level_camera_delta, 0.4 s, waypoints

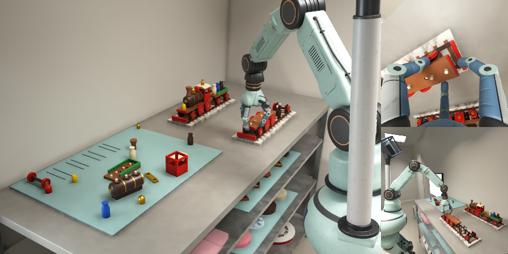R 249 614 1500, 3 100 6, -100 3 4, 64, tips 0 -41 146, 32 19 146, -36 21 146. Base. Camera 683, 0 39 92, 100 -1 0

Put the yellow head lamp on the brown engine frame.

R500493500499500501502t500499501i503502501m500500501 B500500500
